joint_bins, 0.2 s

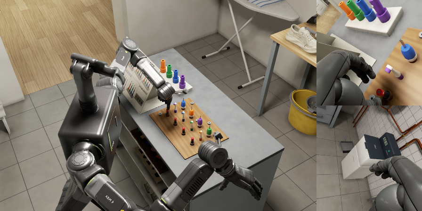R joints 93 44 -65 91 -114 90 -139, 559 -235 389, 0 0 -100, 100 0 0, 96, tips 15 -12 123, 21 106 124, 4 106 125, -13 107 122, -28 104 102. L joints 25 89 -54 127 48 -98 145, 248 487 93, 0 0 -100, 17 -98 0, 34, tips 15 -22 125, 24 -71 126, 7 -71 125, -10 -40 66, -21 -39 59. Torso joints 383. Base. Camera 383 -918 1398, -10 73 -68, 99 11 -3

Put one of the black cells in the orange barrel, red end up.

128 128 128 128 128 128 128 255 128 128 128 128 128 128 128 128 128 128 128 128 128 128 128 126 124 126 126 124 129 131 91 128 128 128 128 128 128 128 128 128 128 128 128 128 128 128 128 128 128 128
